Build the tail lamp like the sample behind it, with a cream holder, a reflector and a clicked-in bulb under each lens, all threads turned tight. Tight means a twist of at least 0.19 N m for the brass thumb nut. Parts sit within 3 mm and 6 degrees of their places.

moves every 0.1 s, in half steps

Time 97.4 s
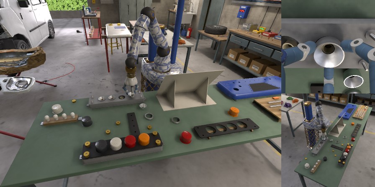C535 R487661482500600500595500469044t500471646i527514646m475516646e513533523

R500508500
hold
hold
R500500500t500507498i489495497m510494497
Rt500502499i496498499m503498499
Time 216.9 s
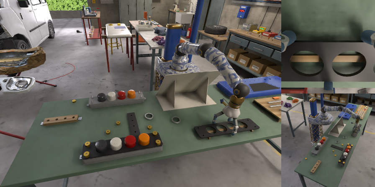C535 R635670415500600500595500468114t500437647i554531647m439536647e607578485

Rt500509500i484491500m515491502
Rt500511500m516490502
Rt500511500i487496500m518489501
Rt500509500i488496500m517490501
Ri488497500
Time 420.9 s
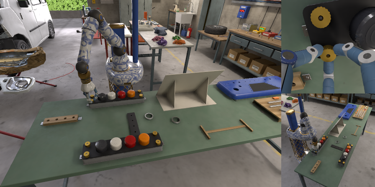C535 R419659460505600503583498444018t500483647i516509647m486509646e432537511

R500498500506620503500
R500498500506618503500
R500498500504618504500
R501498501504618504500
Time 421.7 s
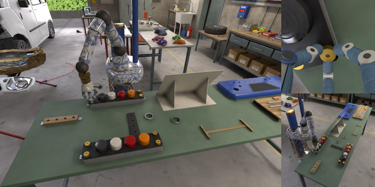C535 R419660460505600503430506429018t500483647i515509647m485509646e446537505

R501496501506618503500
R501498501506618506500
R501498501506618506500
R501496501506618503500
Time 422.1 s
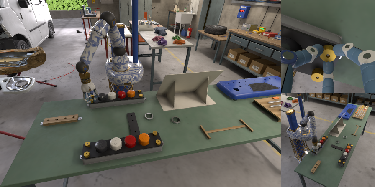C535 R419660460504600504400504508018t500483647i515509647m485509647e453539502

R501496501506618503500
R501498501506620503500
R503496500504620504500
R503496500504610504500t500509496i489493495m509492495
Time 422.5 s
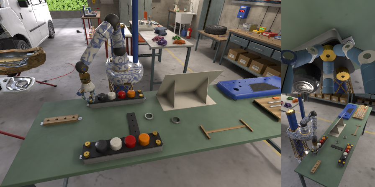C535 R419660460505600503442500582018t500483647i515509647m485509647e460542498

R503490500504570501500t500503498i496498498m503497498
R501486501503520500500t500499500i500500499m499500500
R500488500499458499500t500498500i500500499m499500500
R500494500496412499500t500498500i501500499m498501500
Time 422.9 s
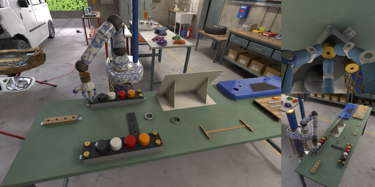C535 R419658460505600504458499591020t500482647i517510647m485509647e462542498

R499500501494392497500t500497500i502501500m497502500
R500500503496388496500t500495500i503502500m496502500
R500500500496388496500t500497500
R500500500496390496500
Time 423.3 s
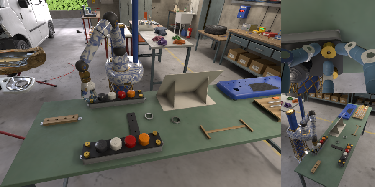C535 R419658460505600504405503532028t500477647i519511647m481511647e456539502

R500500500496390496500
R500500500496390496500
R500500500494388497500
R499500501494390497500
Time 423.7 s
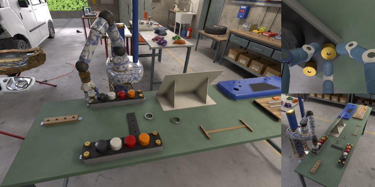C535 R419658460505600504412506453029t500477647i520511647m480511647e449537505

R499498501496390496500
R500500500496390496500
R500500500496388496500
R500500500496388496500
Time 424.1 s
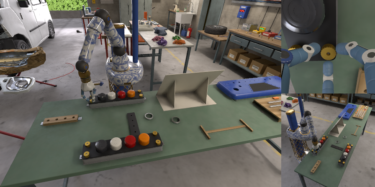C535 R419658460505600503474504404029t500477647i520511647m480511647e443536508

R499498499496390496500
R500500500496390496500
R500500500494388497500
R500500500494388497500
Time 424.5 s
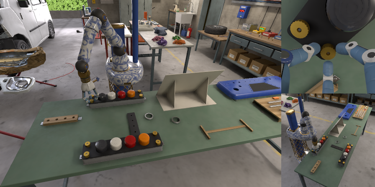C535 R419658460505600503552500415029t500477647i520511647m480511647e436536510

R499500501496390496500
R500500500496390496500
R500500500496390496500
R501500501496390496500
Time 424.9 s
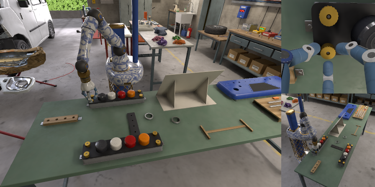C535 R419658460505600503598495480029t500477647i520511647m480511647e430537513

R501500501496390496500
R500500500494388497500
R500500500494388497500
R500502500496390496500
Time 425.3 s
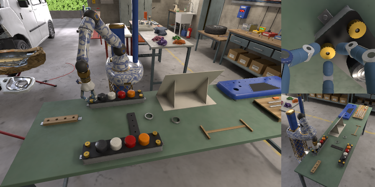C535 R419658460505600503581494558029t500477647i520511647m480511647e423538516

R499504501496390496500
R499508501496396496500t500504500i498499500m503498500
R500508500497434497500t500506500i496497500m505497500e467516510
R501506499499476499500t500506500i496497500m505497500e479512507
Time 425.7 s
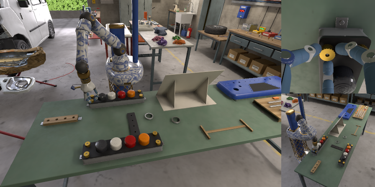C535 R419659460505600504526495596024t500480647i518510647m483510647e416542518

Rt500501500i495497500m505497500
Rt500500499i495498500m501500499
Rt500506498i496498498m505497498
R500502500500500500500t500511496i492496495m509495495
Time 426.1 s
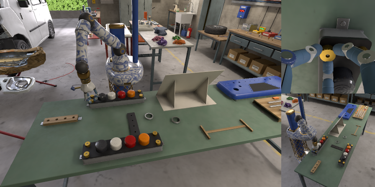C535 R419659460505600504525495597020t500482647i515508647m484509647e415542518

R501500501500508500500t500511495i491495494m511494494
R501500501501548501500t500511495i489494494m512493493
R501500501504592504500t500512495i488494494m513492493
R501498501504616504500t500513494i486494493m513491492
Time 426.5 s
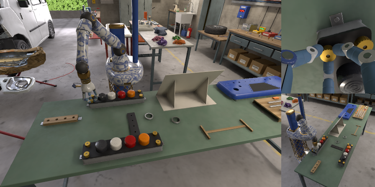C535 R419659460505600503564494576018t500483647i516507646m486509646e418541517

R501498501506620503500m513490493
R500498500506620503500
R500498500507620504500
R501498501506620506500
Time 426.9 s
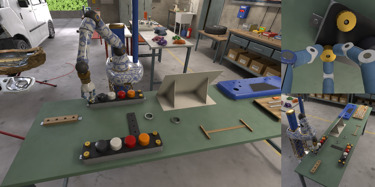C535 R419660460505600503600495499018t500483647i515508646m485509646e425538514

R500498500504618504500
R500498500504618504500
R500498500506620503500
R500498500506620503500
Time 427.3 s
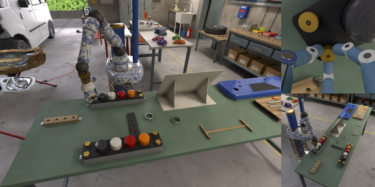C535 R419660460505600503563499422018t500483647i516508646m485509646e433537511

R500498500506620503500
R500498500507620504500
R500496500507618504500t500512495i485495493m512489493
R500496500504618504500
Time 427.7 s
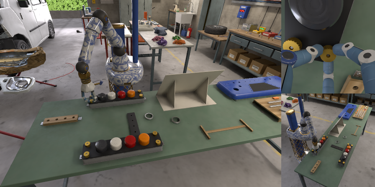C535 R419660460505600503481504402018t500483647i515508646m485509646e440537508

R500498500504618504500
R500498500506618503500
R500496500506620503500
R500496500504620504500
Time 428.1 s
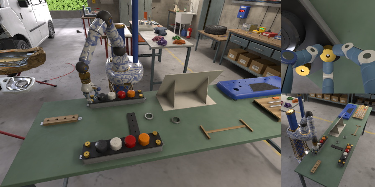C535 R419660460505600503412506452018t500483647i515508646m485509647e447538505

R501496501504620504500
R501498501506618503500
R500498500506620503500
R500498500506620503500i483498492m511485492
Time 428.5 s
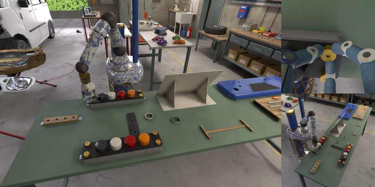C535 R419660460505600504407504537018t500484647i517505646m488513647e454539501

R500500500500494500500i482500492m509483492
Ri482501492m507480492
hold
R501498501500500500500i486496494m510484492
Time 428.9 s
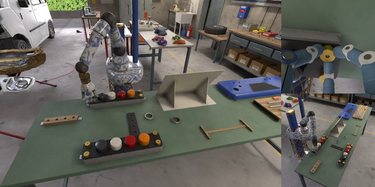C535 R419660460505600504403504524018t500483647i512510645m485510647e454539501

Ri489494494
Rt500511495i490494495m512489493
R503494503t500505498i495498498m504494497
R504488504500498500500t500499500i500501500m499500500
R504486504499468499500i500501500m499500500
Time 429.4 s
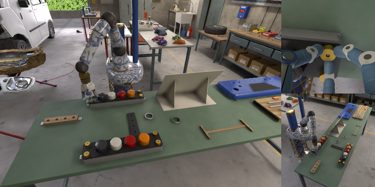C535 R419659460505600503403504524020t500482647i514511646m485511647e454539502

R503490503497426497500t500498500i500500499m498500500
R500498500497398497500t500497500i501500499m498501500
R500502500496390496500t500496500i503500499m496502500
R500500500496390496500i504501500
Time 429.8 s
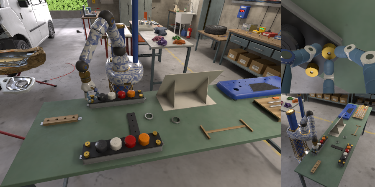C535 R419658460505600504409506460024t500479647i515512645m483512647e449537505

R499500501494392497500t500498500i503500501m498501500
R500500500494392497500i502499501m499499500
R500500500496392496500i502499501
R499498499496392496500t500500499
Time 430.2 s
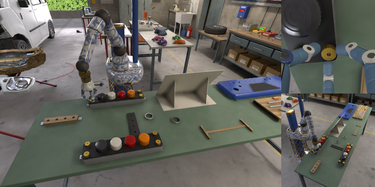C535 R419658460505600503465505406029t500477647i518512646m480512647e443536508

R500500500496390496500i501499500
R500500500496390496500
R500500500496390496500
R500500500496390496500
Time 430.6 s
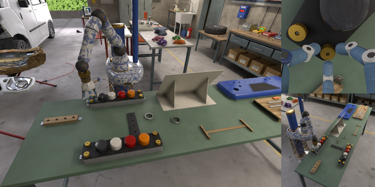C535 R419658460505600504544501410029t500478646i519511646m480512647e437536510

R499500501494392497500
R500502500494392497500
R500506500496392496500m502499499
R500508500497422497500t500504500i496498500m505497499
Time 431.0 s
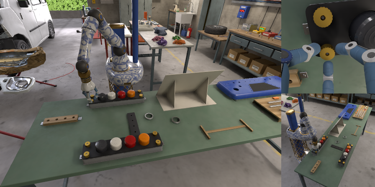C535 R419658460505600503595496469028t500478646i519511646m480511647e430537513

R500506500499466499500
Rt500504500i496498500m504498500
Ri496498500m499500500
Rt500499500i498499500
Rt500507497i491495495m510494495
